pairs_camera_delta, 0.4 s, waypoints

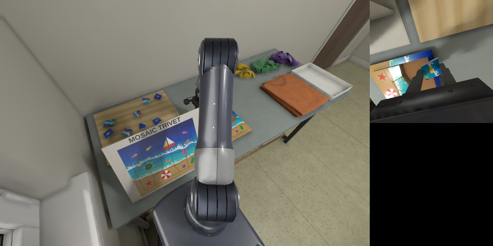R 84 -39 937, -3 62 79, -53 -68 51, 45. Base. Head -29 53. Camera 1590, 0 -60 -80

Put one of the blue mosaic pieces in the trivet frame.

position x=+33 y=+55 z=-28 rotation rx=-0.2 ry=+8.0 rz=+10.1 grip=-6 | base forward=+0 left=+1 turn_left=+0.0
